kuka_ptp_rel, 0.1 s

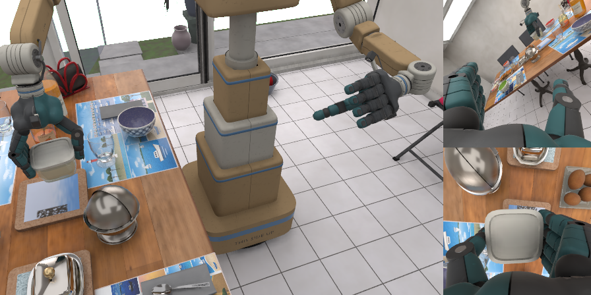R joints -14 69 78 -105 60 -110, 351 -695 916, 23 -3 -97, 6 -100 4, 95, tips 0 -67 180, 43 53 183, 14 53 183, -14 53 183, -43 53 183. L joints 25 13 64 96 -85 -44, 553 45 1030, 7 -99 -13, -74 4 -67, 156, tips 0 97 180, 43 -93 183, 14 -93 183, -14 -93 183, -43 -93 183. Torso joints 665. Camera 1179 -508 1576, -71 26 -66, 34 94 0

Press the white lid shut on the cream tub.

R: PTP_REL {A1 1.59, A2 -1.79, A3 -4.02, A4 -0.67, A5 -0.44, A6 -2.39}
R: GRIP(79.8)
